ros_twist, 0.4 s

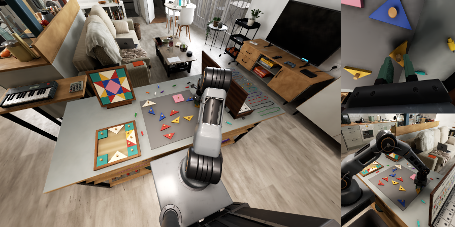R 507 -269 52, 1 0 -100, 34 -94 1, 26. Base. Camera 9 142 736, 55 -20 -81, -34 -94 0

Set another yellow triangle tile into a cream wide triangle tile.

twist: {linear: {x: 0.000, y: 0.000, z: -0.051}, angular: {x: 0.00, y: 0.00, z: 0.00}}
gripper: {position: 0.000}
cmd_vel: {linear: {x: 0.000, y: 0.000}, angular: {z: 0.000}}
